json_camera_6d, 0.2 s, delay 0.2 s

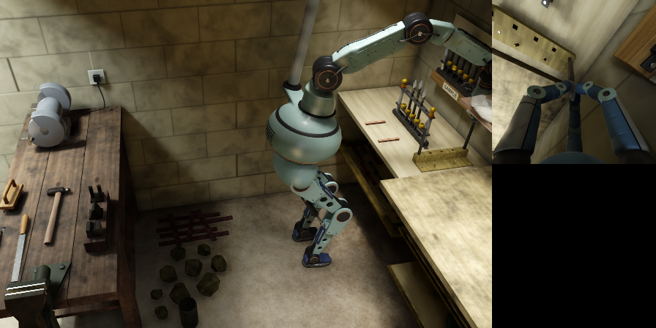R 985 -198 1961, 5 78 63, 97 -17 14, 4, tips 0 -13 146, 6 6 145, -7 5 145. Base. Camera 1963, 0 -79 -62
{"arm": {"position": [0.985, -0.198, 1.961], "rotation": [-0.219, -0.604, 0.766, 0.975, -0.174, 0.142], "gripper": 0.004, "thumb": [0.000, -0.013, 0.146], "index": [0.006, 0.006, 0.145], "middle": [-0.007, 0.005, 0.145]}, "base": [0.000, 0.000, 0.000]}

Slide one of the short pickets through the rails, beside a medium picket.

{"arm": {"position": [0.986, -0.227, 1.939], "rotation": [-0.219, -0.603, 0.767, 0.974, -0.175, 0.141], "gripper": 0.003, "thumb": [0.000, 0.005, 0.137], "index": [-0.011, -0.008, 0.132], "middle": [0.009, -0.006, 0.133]}, "base": [0.000, 0.000, 0.000]}
